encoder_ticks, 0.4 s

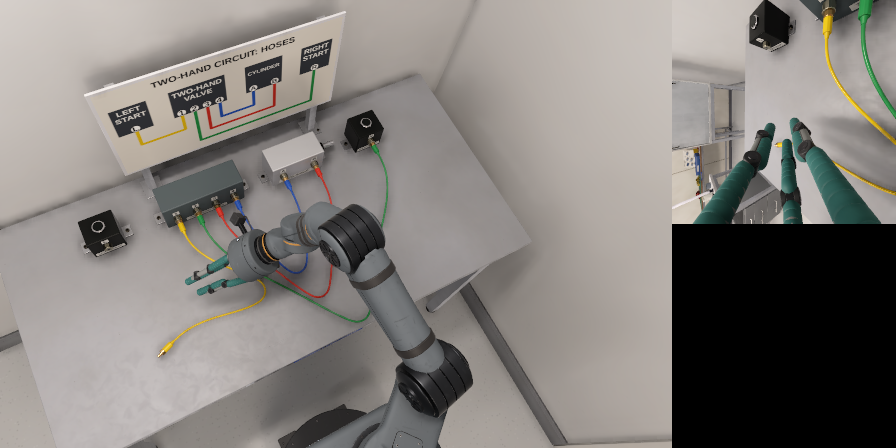R joints 50 -62 55 104 -70 -51 -104, 579 172 111, 18 74 -65, 70 -56 -44, 28. Torso joints 816. Camera 175 185 1326, 30 -27 -91, -46 -88 11
2620,1344,2676,3232,1250,1469,869,28,816

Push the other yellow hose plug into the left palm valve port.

2547,1401,2729,3150,1116,1376,902,28,816
